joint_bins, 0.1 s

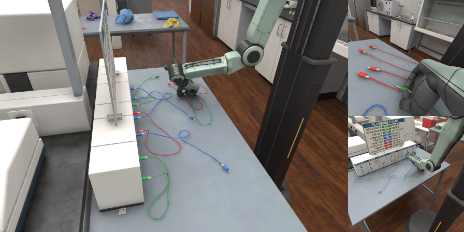R joints 4 7 76 -34 -108 159, 422 -169 -1, 14 -35 -93, -93 -37 0, 0, tips 22 41 128, 25 66 131, 8 51 85, -13 49 75. Torso joints 822. Base. Camera 685 953 680, -15 -80 -58, -98 18 0

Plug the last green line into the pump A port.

128 128 130 128 127 127 0 128 129 128 128 128 128 128 128 128 128 128 128 128 128 128 128
